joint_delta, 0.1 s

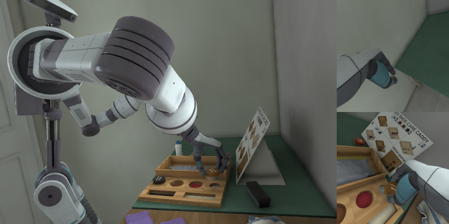R joints 83 72 -111 128 21 -59 89, 508 -313 98, 1 -1 -100, 99 -11 1, 46, tips 22 26 153, 30 91 154, 6 94 155. L joints 20 43 -7 118 24 -88 39, 609 392 180, -1 0 -100, -95 -31 1, 0, tips 22 -44 153, 25 -72 155, 8 -54 93. Torso joints 560. Base. Camera 72 -1059 475, 36 92 -15, 92 -38 -13

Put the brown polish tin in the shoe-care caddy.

R480457501551478381605485t501518496i500487498m500491498 L502501501502501499500500t500500501i500500500m500500500 T499 B500500500
